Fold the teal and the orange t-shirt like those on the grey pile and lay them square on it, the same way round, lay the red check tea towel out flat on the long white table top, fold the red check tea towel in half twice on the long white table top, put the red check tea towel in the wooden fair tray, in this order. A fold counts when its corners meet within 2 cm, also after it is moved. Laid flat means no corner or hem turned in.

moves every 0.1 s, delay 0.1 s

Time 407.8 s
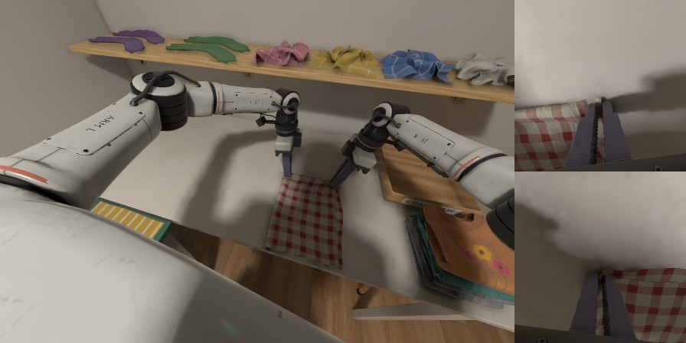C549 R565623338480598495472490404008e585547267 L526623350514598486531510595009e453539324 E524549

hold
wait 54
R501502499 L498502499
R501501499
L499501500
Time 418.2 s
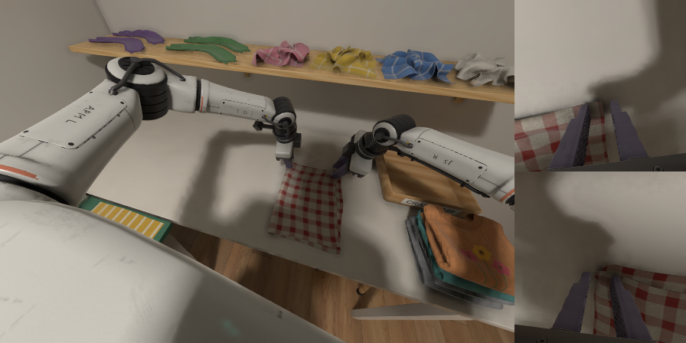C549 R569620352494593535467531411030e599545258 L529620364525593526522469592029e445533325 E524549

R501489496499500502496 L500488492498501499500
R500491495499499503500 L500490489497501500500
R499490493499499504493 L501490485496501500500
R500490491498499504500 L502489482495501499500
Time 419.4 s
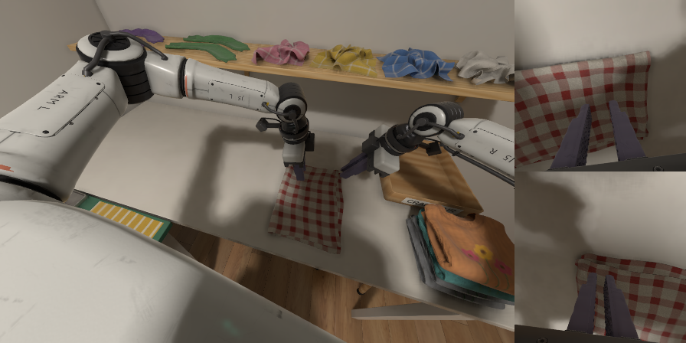C549 R569610338477594526466518408012e608542249 L534608335529595507525485596026e441526325 E524549

R496500477496498505500 L513499449493501498500
R496500479496499505500 L513500453494502498500
R496501481496499505500 L512501458495502498500
R496502482497498504500 L511502462496501499500
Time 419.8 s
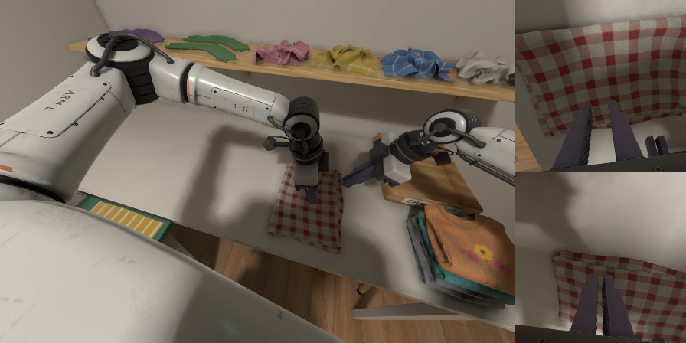C549 R567609329469593521467510406007e612543244 L539607313532595498527493596024e445526325 E524549

R495503483497498503493e505499492 L511504466497501499497
R495504484497499502500 L511505470497501498500
R495505486498499502500 L510507474497501498500
R496506487498499502500 L509507477
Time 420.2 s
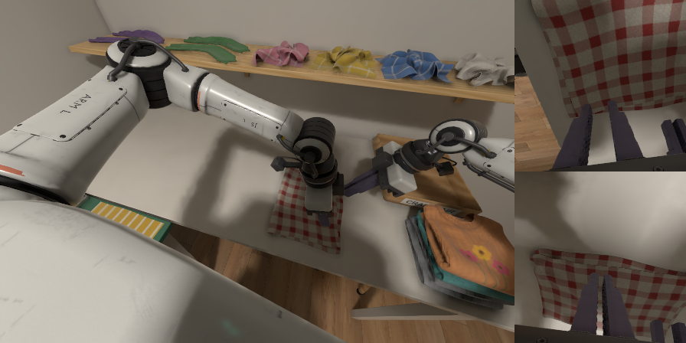C549 R565611322464592516469504405007e615544240 L544609298534594493528497596021e452528324 E524549

R496505489498499502500 L509507479498500499500
R496504490498499501500 L508506483498500499500
R497503492498499501500 L506505487
R499502496 L504503493
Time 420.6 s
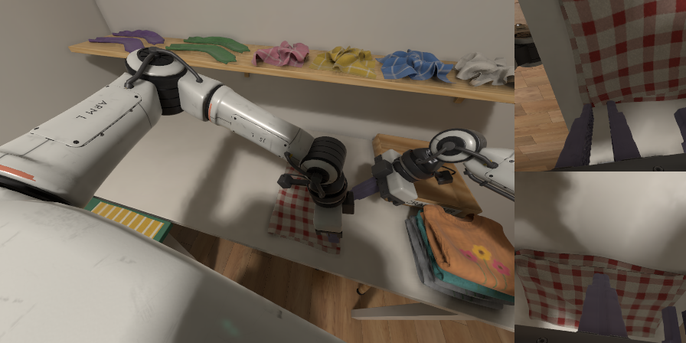C549 R563614316462591513470501405000e616546238 L548612289535593490529500596021e457530323 E524549

R500501499
hold
hold
hold
R500503502 L502502503499500500497
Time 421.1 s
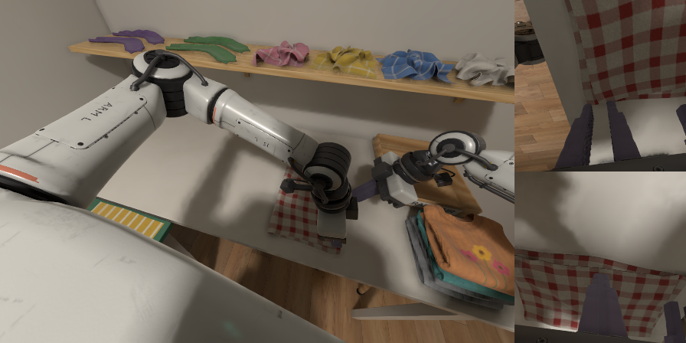C549 R563614315461591512471500404000e616546237 L549613287536593490529500596021e459531323 E524549

R499506504 L503505506
R499508505 L505507508
R499508505 L505508509
R500509505 L505509507501500500495
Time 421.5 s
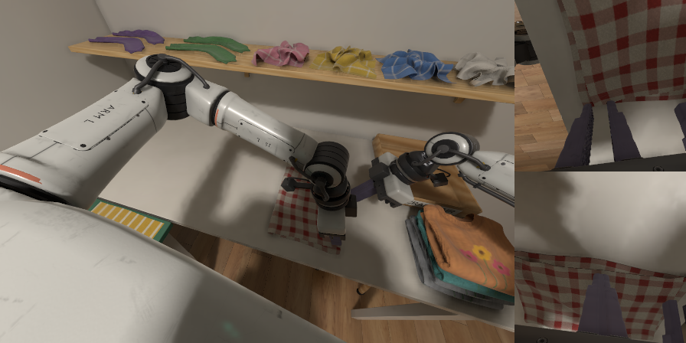C549 R563616317461591512471500404000e615547239 L550615289535593489529501596018e459533323 E524549

R500509505 L504509506501500499494
R500508503 L502509503
R500508501 L500509502500500500500
R500507500 L500508500
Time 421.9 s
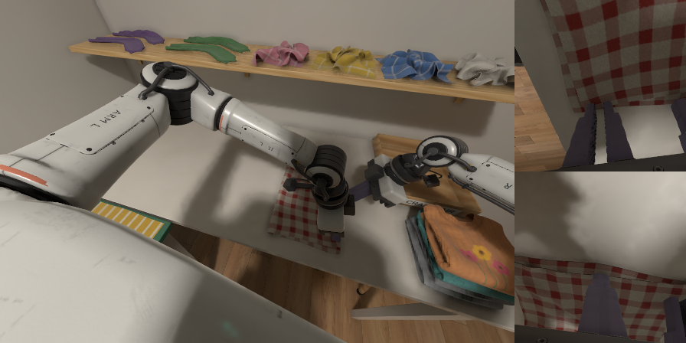C549 R563620319461591512471500404000e614549240 L552619292536593489529500596012e460535323 E524549

R500506500 L501507500
R500504500 L500505500
R500503500 L500504500
L500502499e501497500
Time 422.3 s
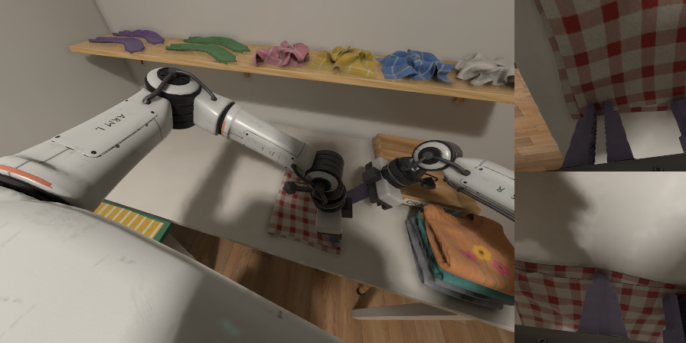C549 R563622319461591512471500404000e614550240 L552622292536593489529500596012e460537323 E524549

L500501498
L499501497
L499500496
L499500495
